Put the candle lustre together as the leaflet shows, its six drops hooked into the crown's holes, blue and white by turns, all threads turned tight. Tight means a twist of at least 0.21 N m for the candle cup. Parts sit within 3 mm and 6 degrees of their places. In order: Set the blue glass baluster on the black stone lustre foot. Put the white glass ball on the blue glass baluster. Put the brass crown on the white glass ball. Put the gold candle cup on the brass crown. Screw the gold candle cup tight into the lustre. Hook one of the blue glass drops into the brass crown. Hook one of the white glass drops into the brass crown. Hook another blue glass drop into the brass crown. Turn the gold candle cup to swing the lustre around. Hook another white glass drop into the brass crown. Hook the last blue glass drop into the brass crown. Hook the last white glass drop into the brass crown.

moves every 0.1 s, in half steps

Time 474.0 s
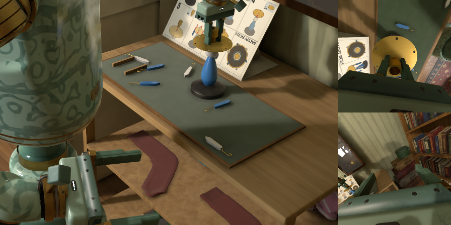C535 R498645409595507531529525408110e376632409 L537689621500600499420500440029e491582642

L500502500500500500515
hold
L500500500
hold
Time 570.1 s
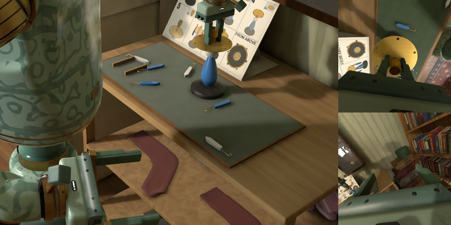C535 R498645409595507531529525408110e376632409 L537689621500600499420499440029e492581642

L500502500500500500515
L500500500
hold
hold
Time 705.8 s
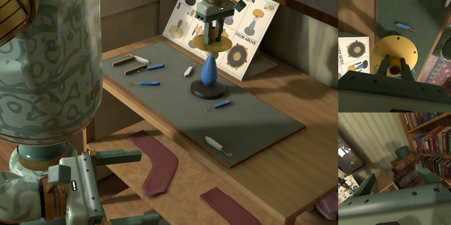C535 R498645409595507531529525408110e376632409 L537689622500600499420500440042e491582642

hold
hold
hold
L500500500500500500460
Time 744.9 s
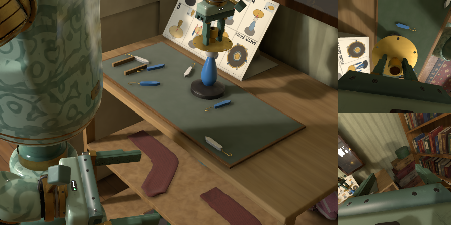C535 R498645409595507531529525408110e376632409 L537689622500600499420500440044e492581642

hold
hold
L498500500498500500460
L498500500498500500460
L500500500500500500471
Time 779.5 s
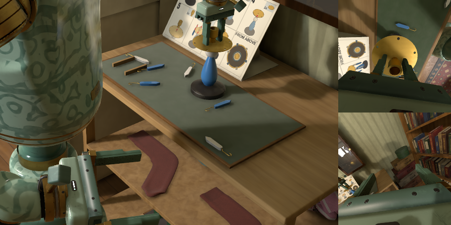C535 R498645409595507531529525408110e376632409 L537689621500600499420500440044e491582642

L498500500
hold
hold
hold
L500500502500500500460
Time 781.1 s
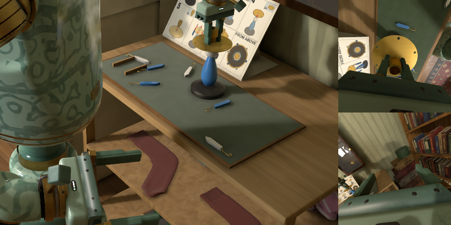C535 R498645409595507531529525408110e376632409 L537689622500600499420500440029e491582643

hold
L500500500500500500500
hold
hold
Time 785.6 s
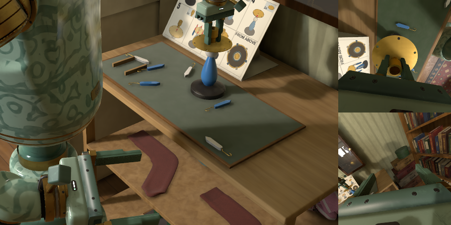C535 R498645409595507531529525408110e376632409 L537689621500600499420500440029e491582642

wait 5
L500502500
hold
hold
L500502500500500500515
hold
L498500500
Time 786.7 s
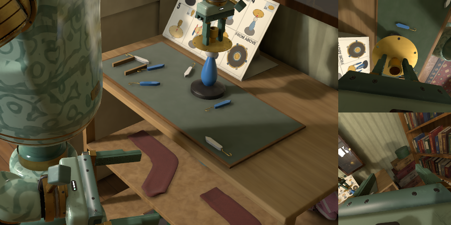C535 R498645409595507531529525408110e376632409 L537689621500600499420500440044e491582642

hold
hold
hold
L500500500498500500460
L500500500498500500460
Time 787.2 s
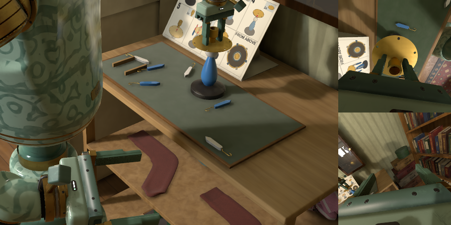C535 R498645409595507531529525408110e376632409 L537689621500600499420499440043e491582643

L500500500500500500460
L500500500500500500490
L500500500500500500490
L500500500500500500490
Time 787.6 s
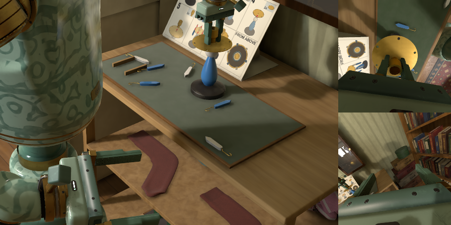C535 R498645409595507531529525408110e376632409 L537689621500600499420499440029e491582643

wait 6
L500502500
hold
hold
L500502500500500500515
hold
L500500500
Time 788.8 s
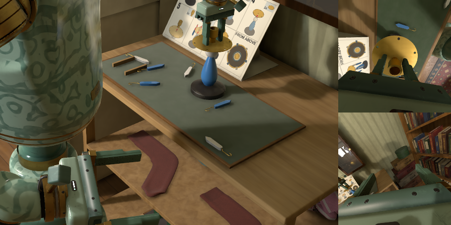C535 R498645409595507531529525408110e376632409 L537689621500600499420500440044e491582643

hold
hold
L498500502500500500460
L498500502500500500460
L500500500500500500470
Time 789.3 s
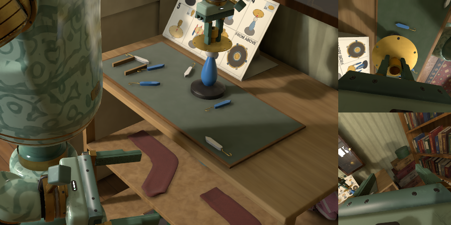C535 R498645409595507531529525408110e376632409 L537689622500600499420500440029e491582643

L500500500
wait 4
L500502500
hold
hold
L500502500500500500515
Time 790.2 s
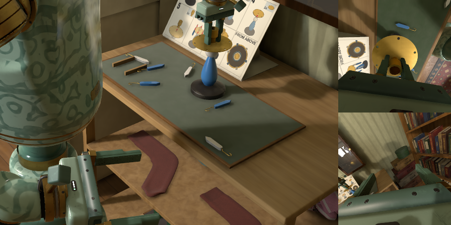C535 R498645409595507531529525408110e376632409 L537689622500600499420500440029e491582643

hold
L500500500
hold
hold
L498500500500500500460
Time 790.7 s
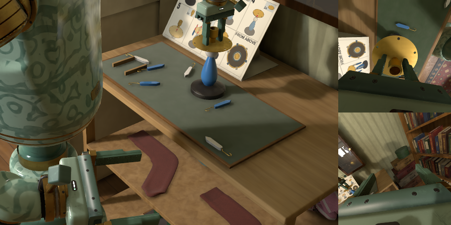C535 R498645409595507531529525408110e376632409 L537689622500600499420500440044e491582642

L498500500500500500460
L500500500500500500470
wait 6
L500502500
hold
hold
L500502500500500500515
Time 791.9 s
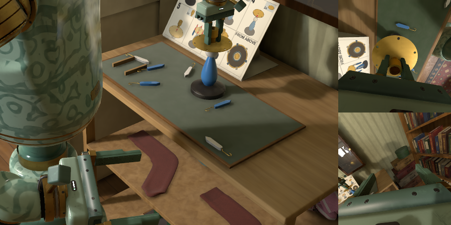C535 R498645409595507531529525408110e376632409 L537689622500600499420500440029e491582642

hold
L498500500
hold
hold
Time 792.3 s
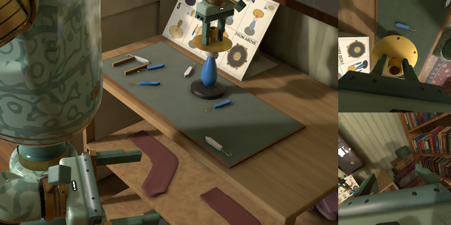C535 R498645409595507531529525408110e376632409 L537689621500600499420500440044e491582642

hold
L500500500500500500460
L500500500500500500460
L500500500500500500460
L500500500498500500490
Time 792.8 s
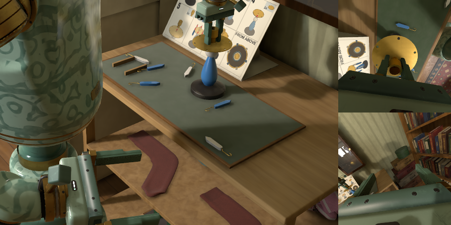C535 R498645409595507531529525408110e376632409 L537689622500600499420500440029e491582642

L500500500500500500490
L500500500500500500490
hold
hold
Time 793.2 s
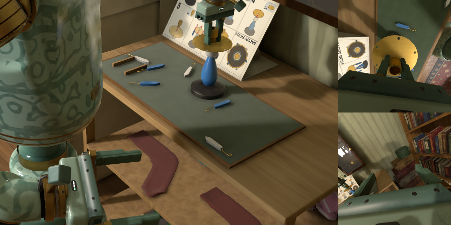C535 R498645409595507531529525408110e376632409 L537689622500600499420500440029e491582642

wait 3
L500502500
hold
hold
L500502500500500500515
hold
L498500500
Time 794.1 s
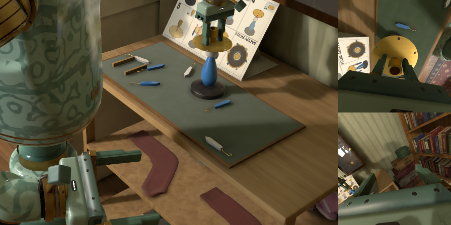C535 R498645409595507531529525408110e376632409 L537689621500600499420500440044e491582642

hold
hold
hold
L500500500500500500460
L500500500500500500460
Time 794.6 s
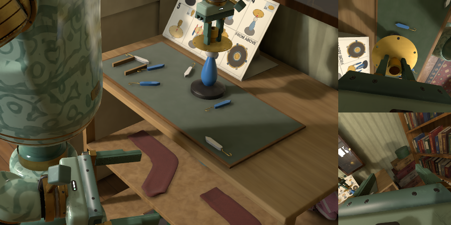C535 R498645409595507531529525408110e376632409 L537689621500600499420500440029e491582642

L500500500500500500467
hold
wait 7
L500502500500500500515
L500500500
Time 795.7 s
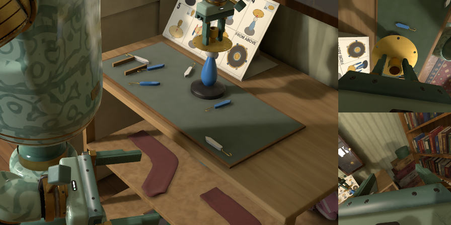C535 R498645409595507531529525408110e376632409 L537689621500600499420500440044e491582642

hold
hold
L500500500500500500460
L500500500500500500460
L500500500500500500460
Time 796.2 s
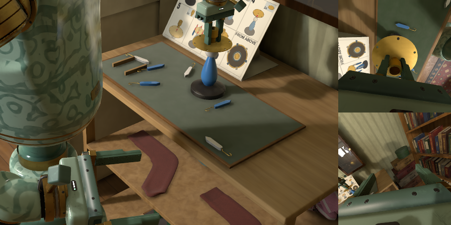C535 R498645409595507531529525408110e376632409 L537689621500600499420500440029e491582642

L498500502500500500490
L498500502500500500490
L498500500500500500490
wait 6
L500502500
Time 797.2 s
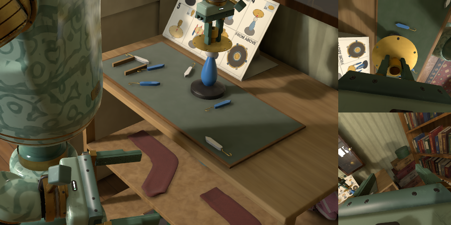C535 R498645409595507531529525408110e376632409 L537689621500600499420500440029e491582642

hold
hold
hold
L498502502500500500515
L498500502
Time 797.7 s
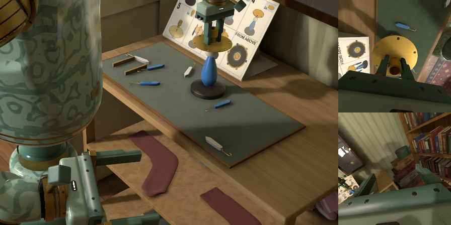C535 R498645409595507531529525408110e376632409 L537689622500600499420500440043e491582642

hold
hold
L500500500500500500460
L500500500500500500460
L500500500500500500460
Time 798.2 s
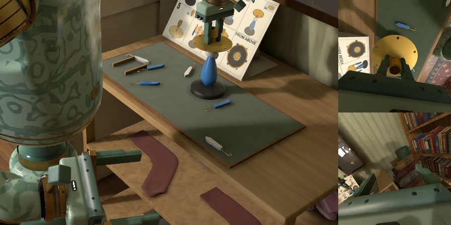C535 R498645409595507531529525408110e376632409 L537689622500600499420500440029e491582643

L500500500500500500490
L500500500500500500490
L500500500500500500490
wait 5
L500502500
hold
hold
L500502500500500500515
hold
hold
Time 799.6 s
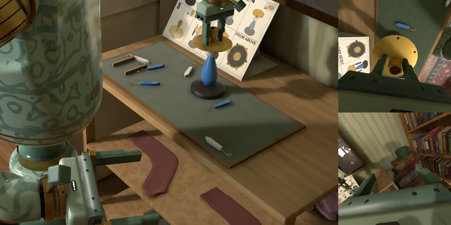C535 R498645409595507531529525408110e376632409 L537689622500600499420500440044e491582642

L500500500
L500500500498500500460
L500500500498500500460
L500500500500500498464
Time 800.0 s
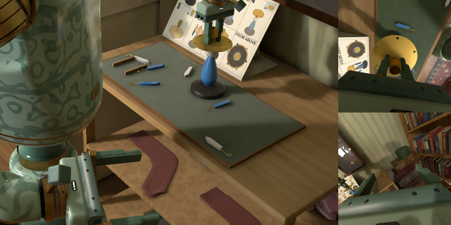C535 R498645409595507531529525408110e376632409 L537689622500600499420499440029e491582643

hold
L500500500500500500500
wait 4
L500502500
hold
hold
L500502500500500500515
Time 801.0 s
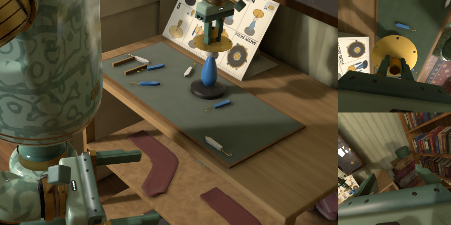C535 R498645409595507531529525408110e376632409 L537689622500600499420500440029e491582643

hold
hold
hold
L500500500500500500460
L500500500500500500460
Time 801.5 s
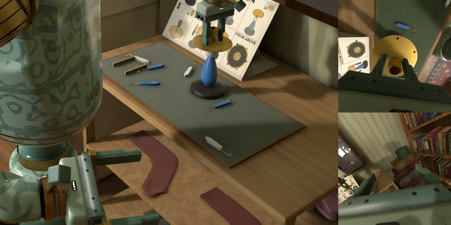C535 R498645409595507531529525408110e376632409 L537689622500600499420500440035e491582642

L500500500500500500465
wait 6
L500502500
hold
hold
L500502500500500500515
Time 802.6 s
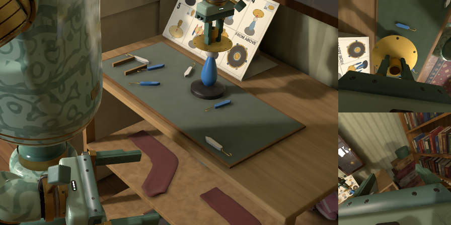C535 R498645409595507531529525408110e376632409 L537689621500600499420500440032e491582642

hold
L498500500
hold
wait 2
L500500500500500500460
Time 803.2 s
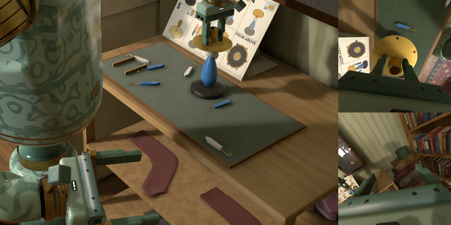C535 R498645409595507531529525408110e376632409 L537689621500600499420500440044e491582642

L500500500500500500460
L500500502500500500471
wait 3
L500502500
hold
hold
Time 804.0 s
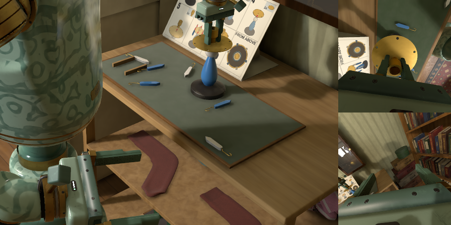C535 R498645409595507531529525408110e376632409 L537689621500600499420500440029e491582642

L500502500500500500515
hold
L500500500
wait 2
L500500500500500500460
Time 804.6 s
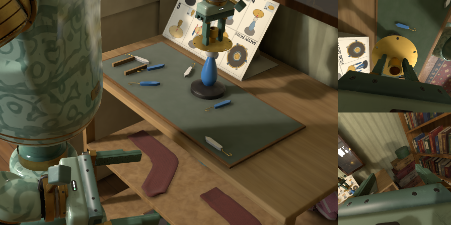C535 R498645409595507531529525408110e376632409 L537689621500600499420500440044e491582642

L500500500500500500460
L500500500500500500460
L500500502500500498490
L500500502500500500490
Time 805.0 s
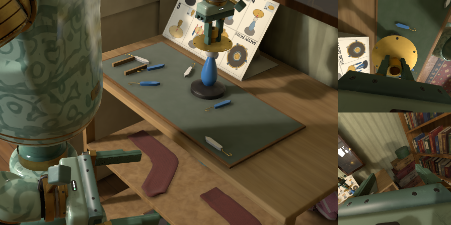C535 R498645409595507531529525408110e376632409 L537689621500600499420500440029e491582642

L500500500500500500490
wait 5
L498502502
hold
hold
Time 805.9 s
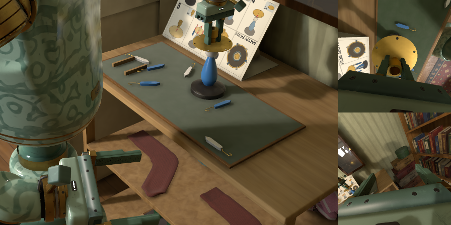C535 R498645409595507531529525408110e376632409 L537689621500600499420500440029e491582642

L500502500500500500515
hold
L500500500
hold
L498500502500500500460
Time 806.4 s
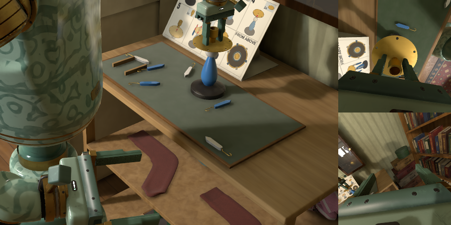C535 R498645409595507531529525408110e376632409 L537689621500600499420500440044e491582642

L498500502500500500460
L500500500500500500460
L500500500500500500490
L500500500500500500490
L500500500500500500490
hold
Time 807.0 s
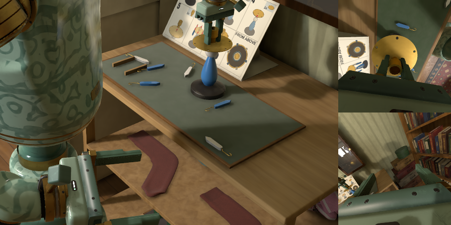C535 R498645409595507531529525408110e376632409 L537689622500600499420500440029e491582642

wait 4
L500502500
hold
hold
L500502500500500500515
hold
L500500500
hold
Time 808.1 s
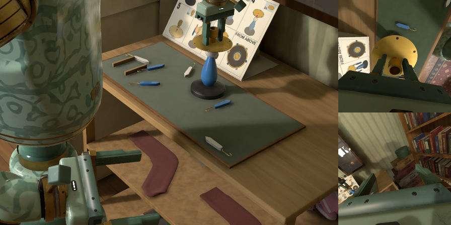C535 R498645409595507531529525408110e376632409 L537689622500600499420500440044e491582642

L500500500500500500460
L500500500500500500460
L500500500500500498471
hold
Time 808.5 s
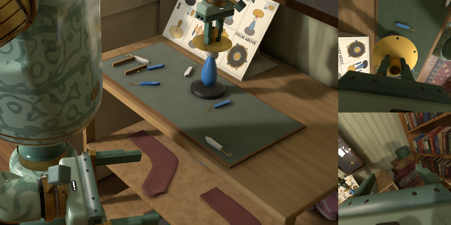C535 R498645409595507531529525408110e376632409 L537689622500600499420500440029e491582642

hold
L500500500500500500500
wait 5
L500502500
hold
hold
L500502500500500500515
hold
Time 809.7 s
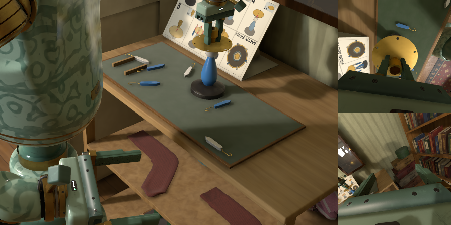C535 R498645409595507531529525408110e376632409 L537689621500600499420500440040e491582642

hold
hold
L498500500500500500460
L498500500500500500460
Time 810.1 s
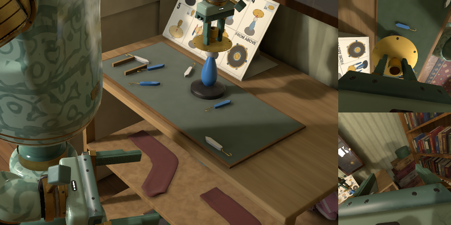C535 R498645409595507531529525408110e376632409 L537689621500600499420500440029e491582642

L500500500500500500471
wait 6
L500502500
hold
hold
L500502500500500500515
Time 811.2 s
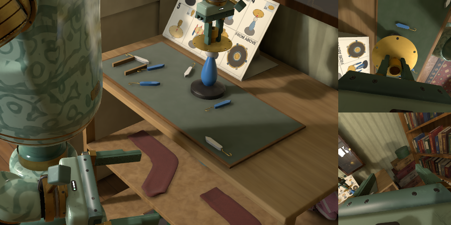C535 R498645409595507531529525408110e376632409 L537689621500600499420500440032e491582642

hold
hold
hold
L500500500498500500460
L500500500498500500460
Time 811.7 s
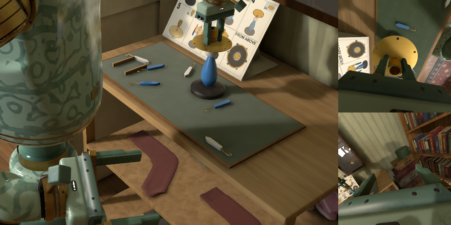C535 R498645409595507531529525408110e376632409 L537689621500600499420499440029e491582642

L498500500500500500465
hold
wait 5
L500502502
hold
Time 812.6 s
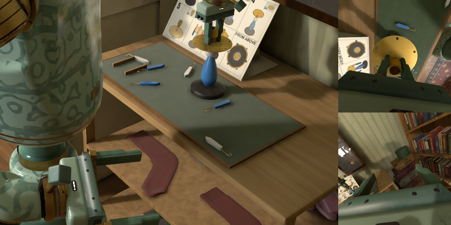C535 R498645409595507531529525408110e376632409 L537689621500600499420499440029e491582642

hold
hold
L500502502500500500515
hold
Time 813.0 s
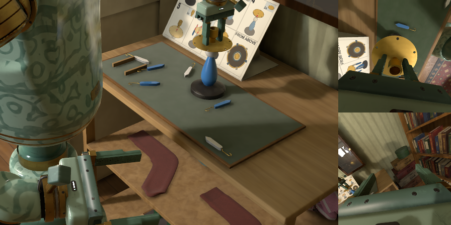C535 R498645409595507531529525408110e376632409 L537689622500600499420499440044e491582642

L500500500
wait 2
L500500500500500498460
L500500500500500498460
L500500500500500500460
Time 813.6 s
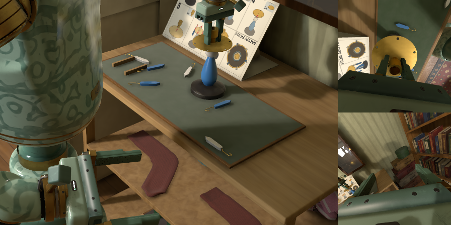C535 R498645409595507531529525408110e376632409 L537689621501600499420500440029e491582643

L500500500500500500490
L500500500500500500490
L500500500500500500490
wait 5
L500502500
hold
hold
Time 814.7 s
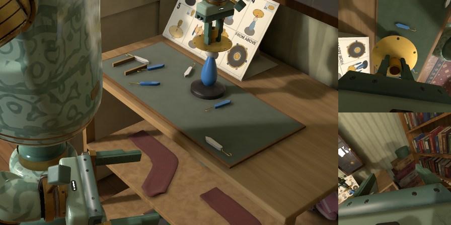C535 R498645409595507531529525408110e376632409 L537689621500600499420500440029e491582642

L500502500500500500515
hold
hold
L498500500
L498500500500500500460
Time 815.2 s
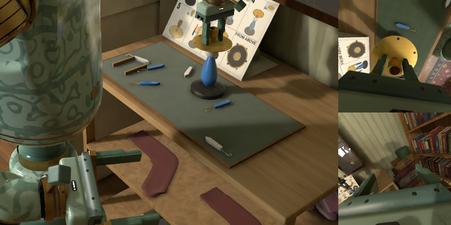C535 R498645409595507531529525408110e376632409 L537689621500600499420500440044e491582642

L500500500500500500460
L500500502500500500460
L500500500500500500490
L500500500500500500490
L500500500500500500490
hold
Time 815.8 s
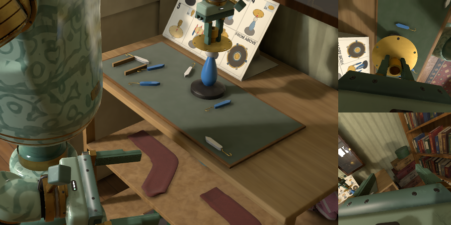C535 R498645409595507531529525408110e376632409 L537689621500600499420500440029e491582642

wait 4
L500502500
hold
hold
L500502500500500500515
hold
hold
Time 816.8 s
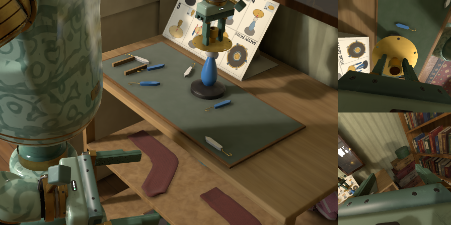C535 R498645409595507531529525408110e376632409 L537689621500600499420500440044e491582642

L498500500
L498500500500500500460
L500500500500500500460
L500500500500500500471
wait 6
L500502500
hold
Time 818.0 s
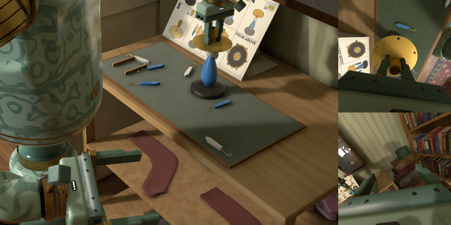C535 R498645409595507531529525408110e376632409 L537689621500600499420500440029e491582642

hold
L500502500500500500515
hold
hold
L498500502
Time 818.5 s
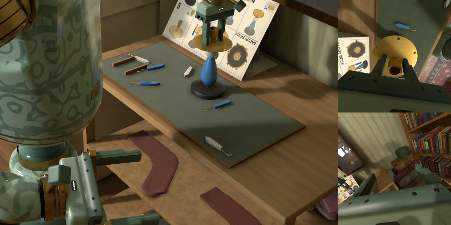C535 R498645409595507531529525408110e376632409 L537689621500600499420500440044e491582642

L498500502500500500460
L500500500500500500460
L500500500500500500460
L500500500500500500490
L500500500500500500490
L500500500500500500490
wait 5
L500502500
hold
